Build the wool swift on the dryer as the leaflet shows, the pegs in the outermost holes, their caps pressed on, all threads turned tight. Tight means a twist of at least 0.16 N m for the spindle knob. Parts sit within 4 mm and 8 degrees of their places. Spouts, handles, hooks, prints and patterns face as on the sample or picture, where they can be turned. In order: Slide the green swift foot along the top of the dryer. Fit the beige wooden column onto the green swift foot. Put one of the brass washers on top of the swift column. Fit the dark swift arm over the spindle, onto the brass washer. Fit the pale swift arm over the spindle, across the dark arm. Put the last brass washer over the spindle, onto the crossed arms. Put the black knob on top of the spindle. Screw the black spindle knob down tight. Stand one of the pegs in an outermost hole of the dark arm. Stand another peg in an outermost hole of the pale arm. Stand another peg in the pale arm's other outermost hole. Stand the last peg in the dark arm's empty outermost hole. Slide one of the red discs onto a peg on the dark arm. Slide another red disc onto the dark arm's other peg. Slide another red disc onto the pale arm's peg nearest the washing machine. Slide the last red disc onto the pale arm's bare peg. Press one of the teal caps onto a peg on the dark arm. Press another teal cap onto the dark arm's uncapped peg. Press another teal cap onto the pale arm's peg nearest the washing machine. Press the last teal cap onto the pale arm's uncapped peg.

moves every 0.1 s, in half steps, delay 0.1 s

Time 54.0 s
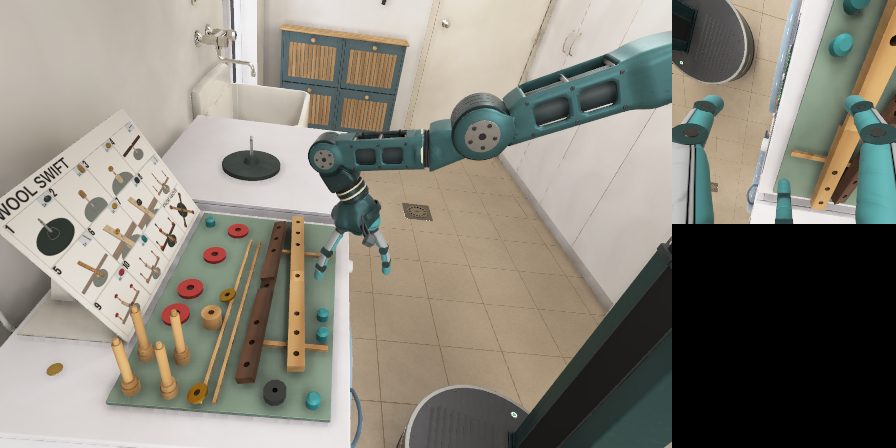C536 R521640405500600500405500530148t500416653i573542653m427542653e564558398

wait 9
R496500501500500503500
R477502505504500516500t500506500i495497500m505497500
R462500509506496527500t500512500i490494500m510494500
R470500506506478521500t500511500i490494500m510494500
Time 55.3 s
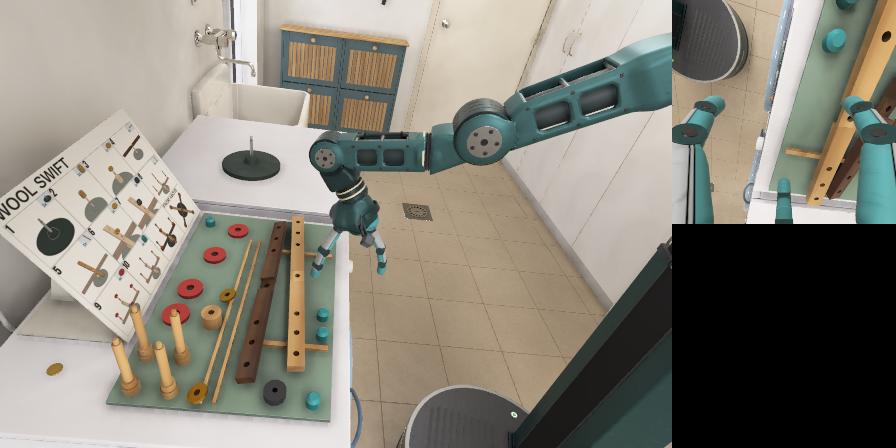C536 R518641406493600502405493530144t500420653i570540653m430540653e566560398

R487498501507454510500t500509500i491495500m509495500
R499500499511426500500t500506500i491495500m509495500
R500502500514404498500t500505500i491495500m509495500
R499500499517392498500t500505500i491495500m509495500
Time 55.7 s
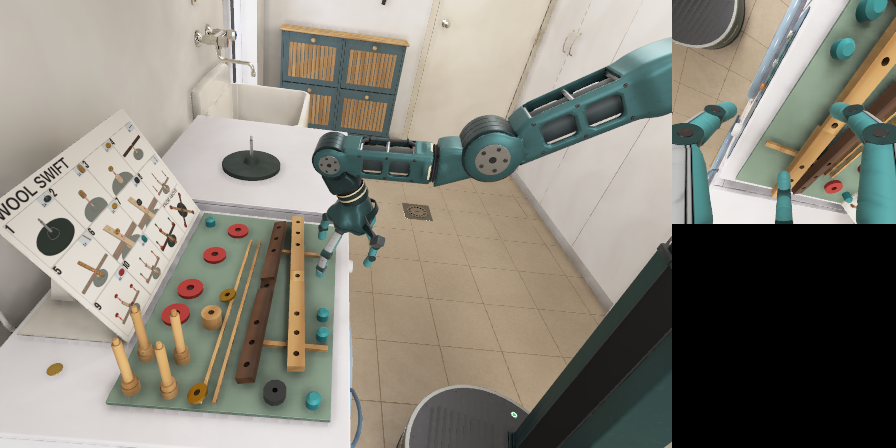C536 R515640407486599503401486491117t500432653i557533653m443533653e569565394

R501500499517388498500t500507500i491495500m509495500
R501500499517388498500t500508500i491495500m509495500
R503500500517388495500t500508500i490494500m510494500
R501500499517390495500t500508500i490494500m510494500
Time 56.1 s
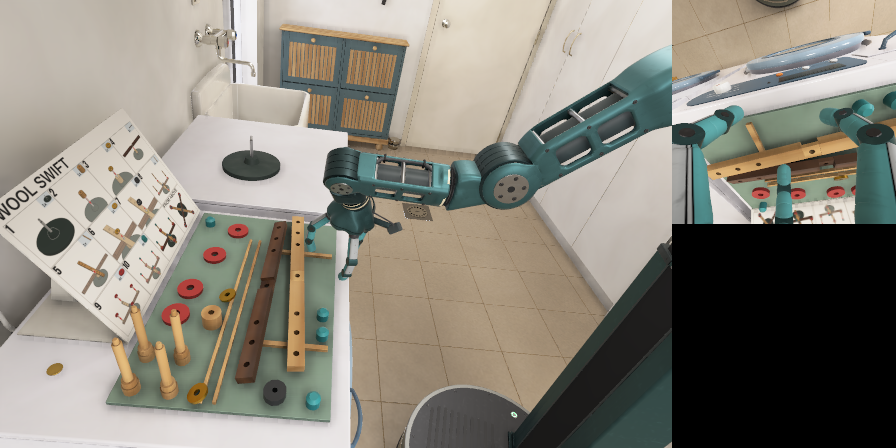C536 R515640407485599502437492422095t500440653i546527653m454527653e577573388

R503500500517390498500t500508500i490494500m510494500
R501500499517390498500t500508500i489494500m511494500
R503500500517390498500t500509500i489494500m511494500
R500500500516388496500t500512500i489494500m511494500
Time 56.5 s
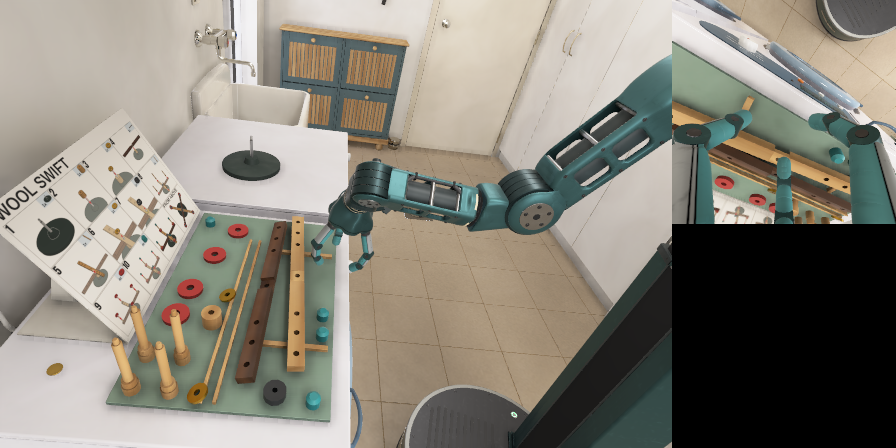C536 R515640406486599503510504401069t500450653i534520653m466520653e590583385

R499500499514394498500t500512500i489493500m511493500
R484498477511422500500t500513499i489493499m511493499
R470494451507454502500t500513499i488493499m512493499
R457490425506466503500t500513500i489493500m511493500
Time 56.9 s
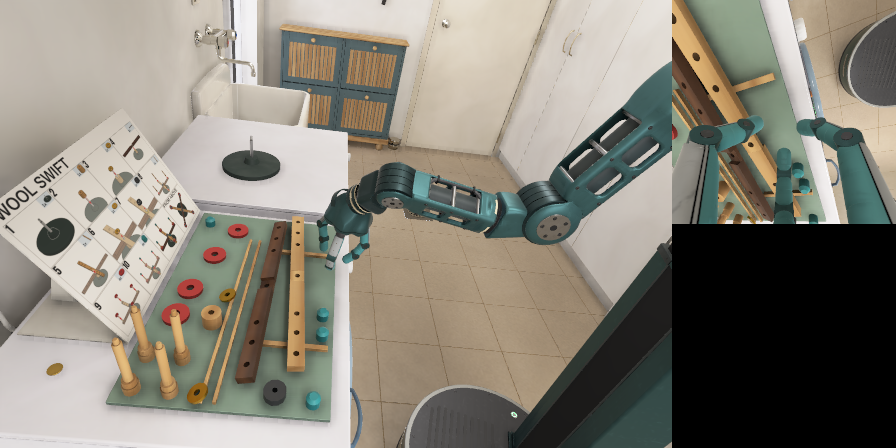C536 R513640404486599503568512427038t500466653i521512653m479512653e599588385

R452488408504464504500t500512500i490494500m510494500
R452486399504462504500t500512500i495497500m505497500
R458484397503464503500t500512500i496498500m504498500
R462482396503464503500t500503499i495497498m505497498
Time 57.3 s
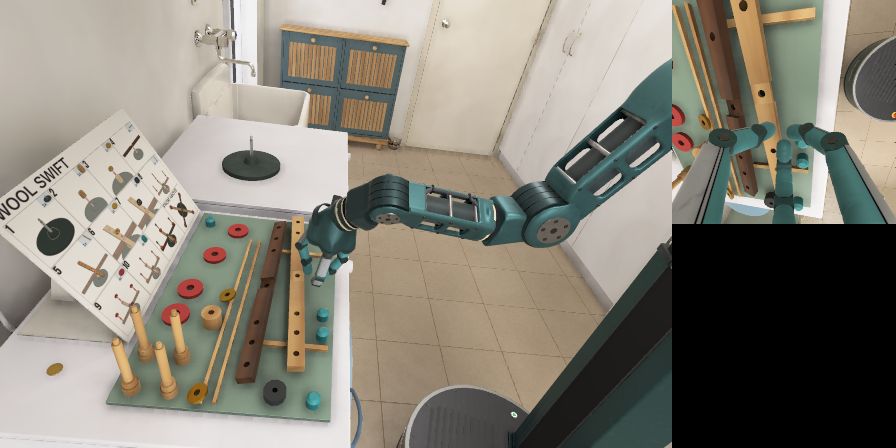C536 R504637385483598502583516447012t500481652i511506653m489506653e595586380

R467484394504464504500t500512493i481489488m519489488
R471484393504464504500t500504500i499500500m501500500
R475482392503466506500t500508497i491495494m509495494
R481480392503466506500t500508496i486492490m514492490
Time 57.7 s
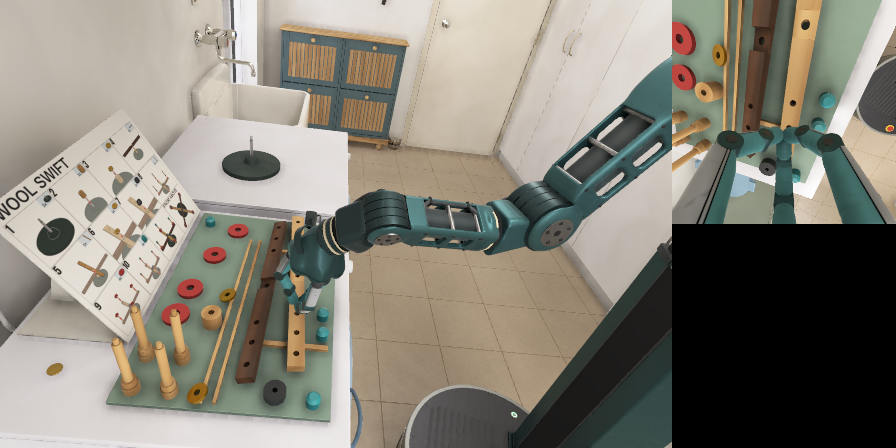C536 R497634363480598501594519470001t500490651i507504651m493504651e590582373

R486480392503466506500t500499502i503502501m497502501
R491480391503466506500t500498502i501500500m499500500
R495480389503468506500t500499501i499500500m501500500
R501478390503468509500t500499501i501501501m499501501
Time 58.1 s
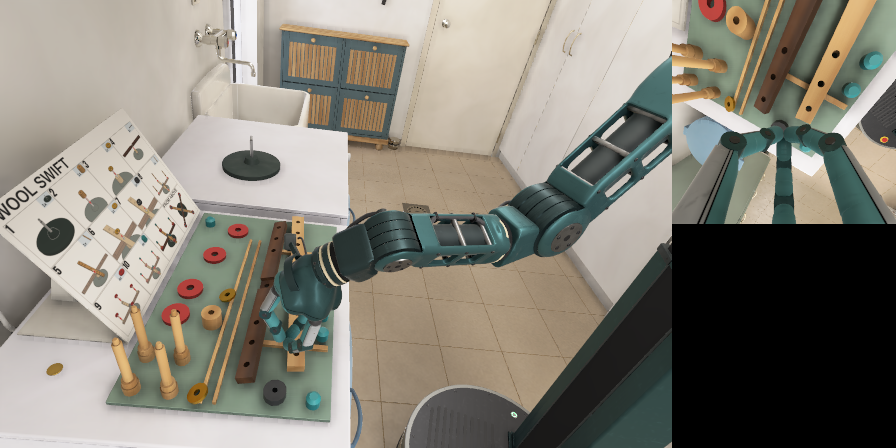C536 R494630341476597498597523494002t500490652i508504651m492504651e587579366

R505480391503468509500t500506497i493496495m507496495
R509478390501468507500t500500501i502501501m498501501
R512478393501470507500
R513480411501476507500
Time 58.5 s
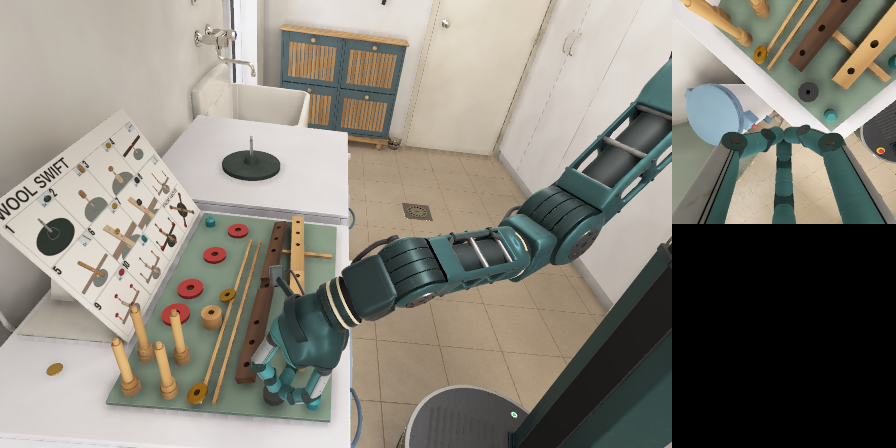C536 R495625318472596494595528516002t500490652i508505651m492505651e586576357

R512486434501482504500
R507492463
R503498489500496500500
hold
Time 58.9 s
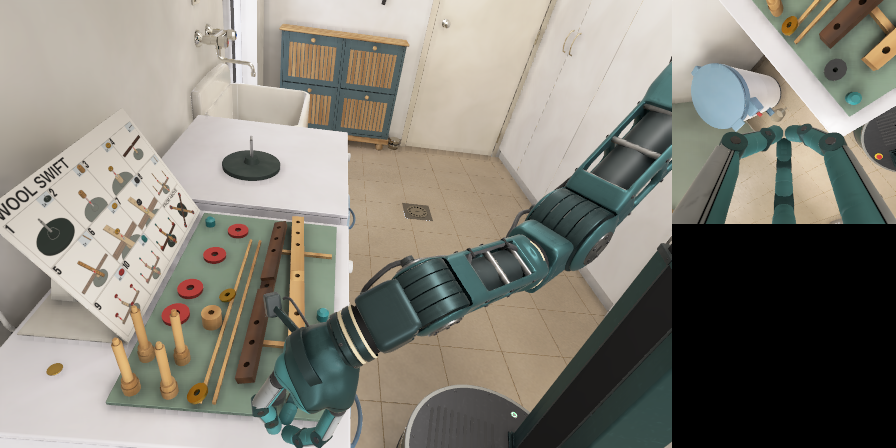C536 R497623306470595492591531526004t500490653i509505652m491505652e585573351

hold
hold
R500500500
hold
R500498500
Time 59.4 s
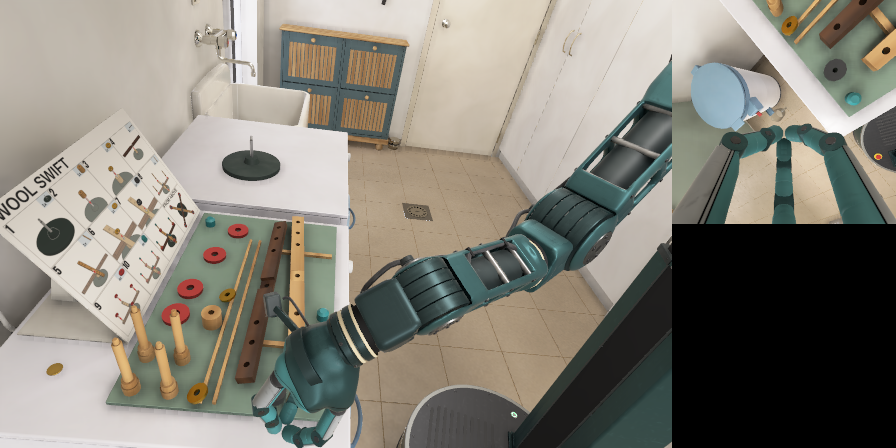C536 R497623306470595492591531527004t500490653i509505652m491505652e585573351

Re500508500
Re500514500
Re500520500
Re500520500
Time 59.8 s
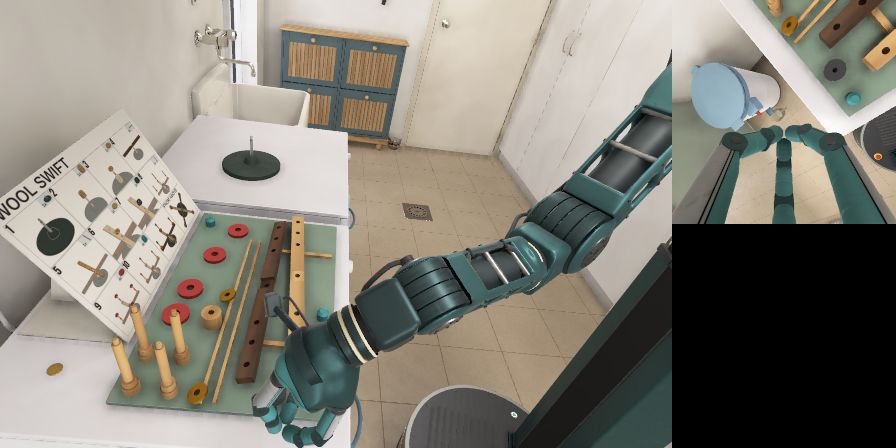C536 R497623306470595492591531527004t500490653i509505652m491505652e585574351

Re500524500
Re499526499
R500498500e497528500
Re496530498
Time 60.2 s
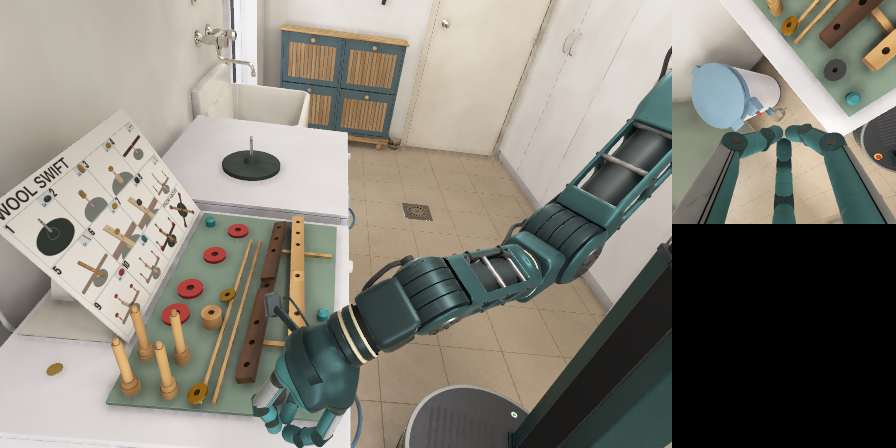C536 R497623306470595492591531527004t500490653i509505652m491505652e585579351

Re496532498
Re494534497
Re493536496
Re493536496
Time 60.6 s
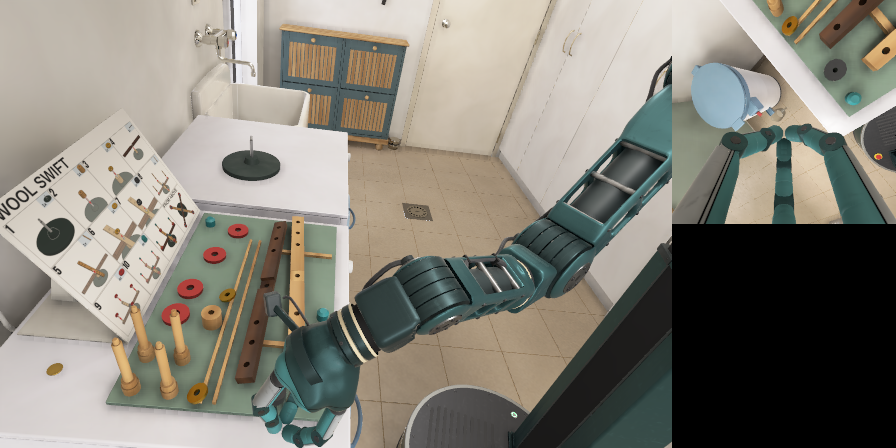C536 R497623306470595492591531527004t500490653i509505652m491505652e585586351

Re493536496
Re490534495
Re489534494
Re489532494
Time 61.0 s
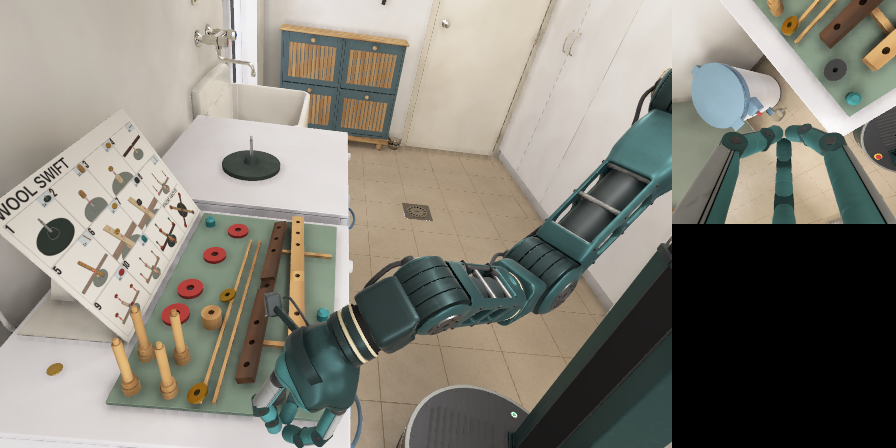C536 R497623306470595492591531527004t500490653i509505652m491505652e583593350

Re489532494
Re489530494
Re489530494
Re488528493
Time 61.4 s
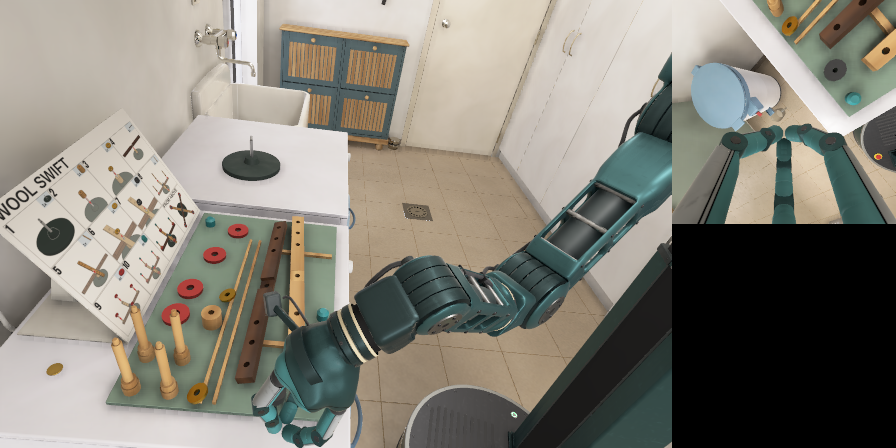C536 R497623306470595492591531527004t500490653i509505652m491505652e581600348

Re488528493
Re488528493
Re488528493
Re488526493
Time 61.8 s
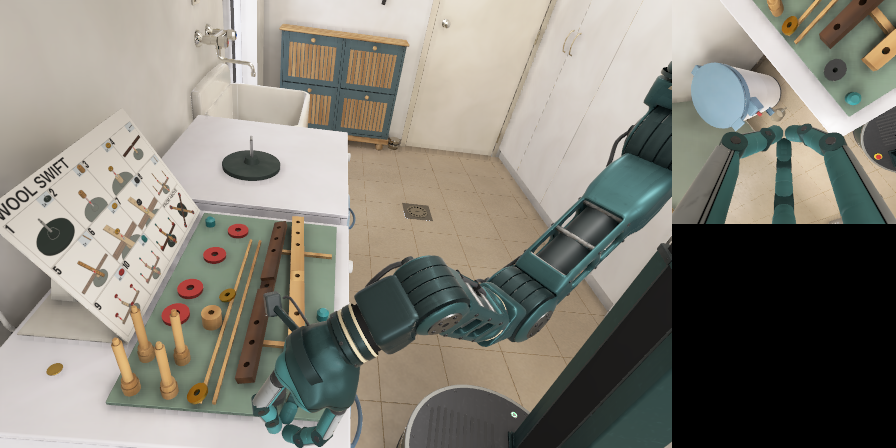C536 R497623306470595492591531527004t500490653i509505652m491505652e578606347

R500500500e488522493
Re489518494
Re492516494
Re493514496
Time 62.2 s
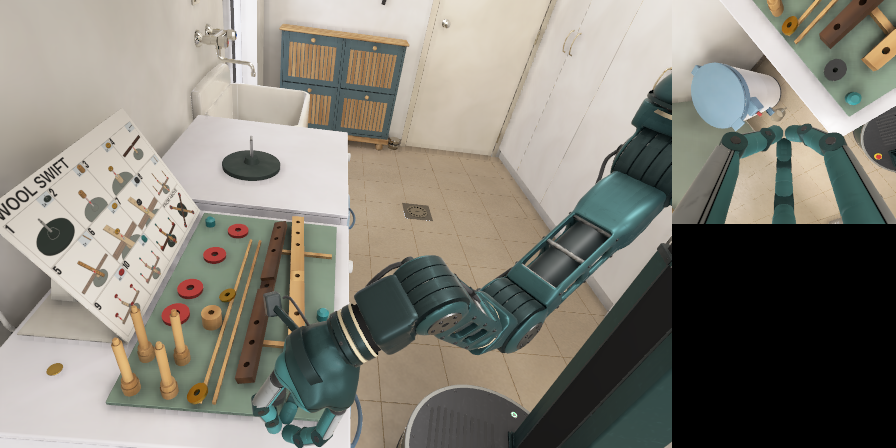C536 R497623306470595492591531527004t500490653i509505652m491505652e576610345

R500502500
Re496508498
hold
Re497508500
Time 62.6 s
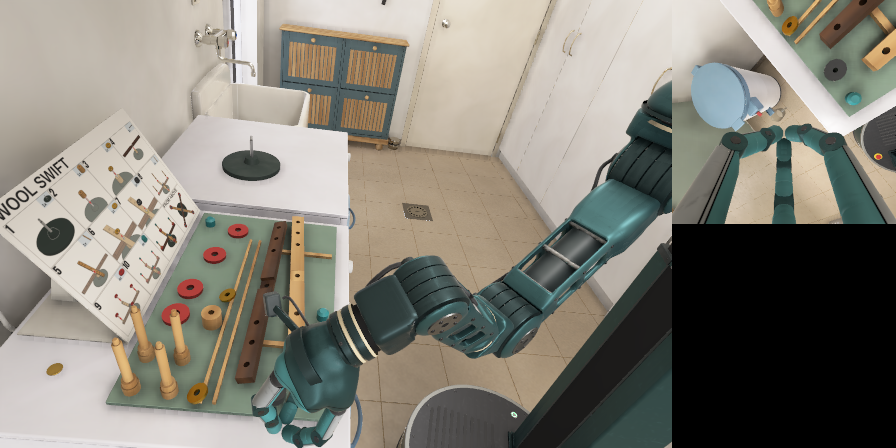C536 R497623306470595492591531527004t500490653i509505652m491505652e575612344

hold
hold
hold
hold
